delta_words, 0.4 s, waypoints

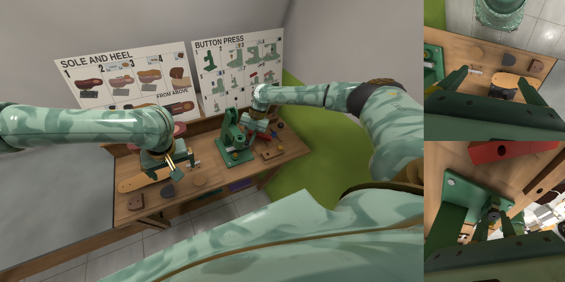R 161 527 379, -17 91 -38, 91 0 -42, 26. L -121 420 189, 0 100 0, -94 1 -35, 110. Base. Camera 601, 0 81 59, 100 0 0

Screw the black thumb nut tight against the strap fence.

R right 1 down 1 away 1 cw 54 close 8 L right 0 B500500500
